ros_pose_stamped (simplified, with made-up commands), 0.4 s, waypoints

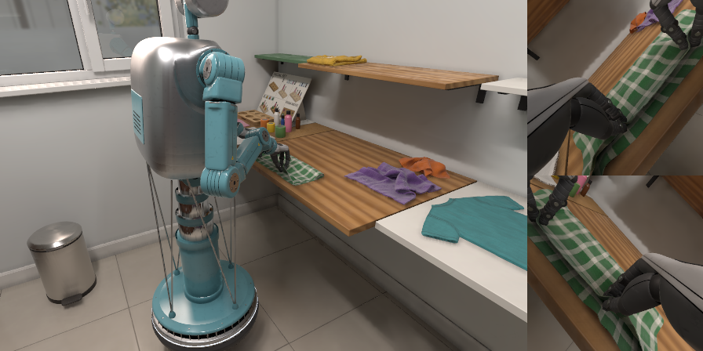R 359 -77 803, 23 7 -97, 94 26 24, 0, tips 14 36 126, 22 48 125, 5 49 126. L 355 107 804, 23 -6 -97, -94 25 -24, 0, tips 15 -39 125, 22 -49 125, 4 -49 125. Base. Camera -309 -1120 1328, 44 80 -41, 87 -49 -2
right_pose: {position: {x: 0.3587, y: -0.0769, z: 0.8031}, orientation: {x: 0.602, y: 0.789, z: 0.099, w: 0.071}}
right_gripper: {position: 0.0000}
right_thumb: {thumb_x: 0.0139, thumb_y: 0.0358, thumb_z: 0.1258}
right_index: {index_x: 0.0218, index_y: 0.0484, index_z: 0.1250}
right_middle: {middle_x: 0.0048, middle_y: 0.0488, middle_z: 0.1260}
left_pose: {position: {x: 0.3550, y: 0.1072, z: 0.8036}, orientation: {x: -0.605, y: 0.786, z: -0.097, w: 0.074}}
left_gripper: {position: 0.0000}
left_thumb: {thumb_x: 0.0147, thumb_y: -0.0394, thumb_z: 0.1249}
left_index: {index_x: 0.0217, index_y: -0.0493, index_z: 0.1254}
left_middle: {middle_x: 0.0040, middle_y: -0.0494, middle_z: 0.1254}
base: {forward: 0.0000, left: 0.0000, turn_left: 0.000}

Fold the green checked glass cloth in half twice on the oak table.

right_pose: {position: {x: 0.3573, y: -0.0779, z: 0.8023}, orientation: {x: 0.602, y: 0.789, z: 0.098, w: 0.071}}
right_thumb: {thumb_x: 0.0162, thumb_y: 0.0552, thumb_z: 0.1195}
right_index: {index_x: 0.0200, index_y: 0.0388, index_z: 0.1211}
right_middle: {middle_x: 0.0049, middle_y: 0.0422, middle_z: 0.1225}
left_pose: {position: {x: 0.3530, y: 0.1073, z: 0.8036}, orientation: {x: -0.606, y: 0.786, z: -0.097, w: 0.074}}
left_thumb: {thumb_x: 0.0168, thumb_y: -0.0548, thumb_z: 0.1194}
left_index: {index_x: 0.0204, index_y: -0.0400, index_z: 0.1216}
left_middle: {middle_x: 0.0041, middle_y: -0.0448, middle_z: 0.1234}
